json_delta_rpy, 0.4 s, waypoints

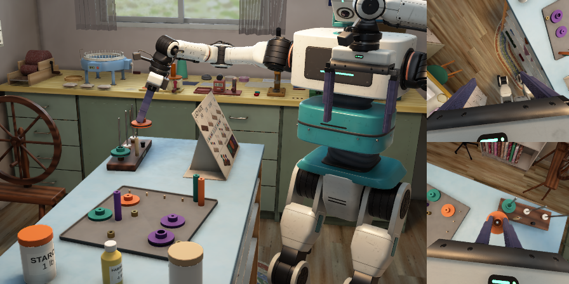R 308 -621 952, 24 -28 -93, -78 -63 -1, 29. L 410 161 1101, 0 0 -100, 0 -100 0, 128. Base. Camera 1489 536 1419, -77 -55 -32, -59 81 1

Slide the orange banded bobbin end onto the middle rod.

{"right": {"position": {"x": -69.5, "y": -147.2, "z": 28.3}, "rotation": {"roll": -0.4, "pitch": 0.2, "yaw": -19.4}, "grip": 0.15}, "left": {"position": {"x": 0.0, "y": 0.1, "z": -0.1}}}
